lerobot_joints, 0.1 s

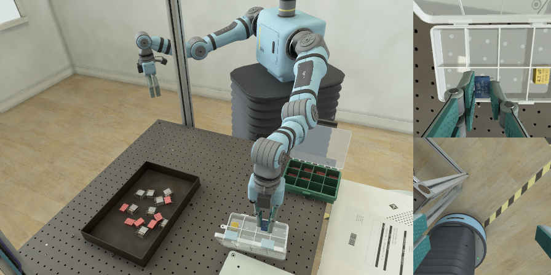R joints 70 0 45 0 -115 0, 553 -212 891, 0 0 -100, 0 -100 0, 120. L joints 58 48 39 22 -103 16, 403 595 847, 0 5 -100, 80 -60 -3, 18. Torso joints 253. Camera 669 1039 1519, -22 -77 -60, -95 32 -7
{"right_j1.pos": 69.7, "right_j2.pos": 0.0, "right_j3.pos": 45.3, "right_j4.pos": 0.0, "right_j5.pos": -115.0, "right_j6.pos": 0.0, "right_grip.pos": 100, "left_j1.pos": 57.6, "left_j2.pos": 48.5, "left_j3.pos": 39.2, "left_j4.pos": 22.3, "left_j5.pos": -103.1, "left_j6.pos": 15.6, "left_grip.pos": 15, "t1.pos": 252.6}

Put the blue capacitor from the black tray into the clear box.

{"right_j1.pos": 69.7, "right_j2.pos": 0.0, "right_j3.pos": 45.2, "right_j4.pos": 0.0, "right_j5.pos": -115.0, "right_j6.pos": 0.0, "right_grip.pos": 100, "left_j1.pos": 57.9, "left_j2.pos": 48.4, "left_j3.pos": 38.7, "left_j4.pos": 22.1, "left_j5.pos": -102.8, "left_j6.pos": 15.5, "left_grip.pos": 27, "t1.pos": 252.6}
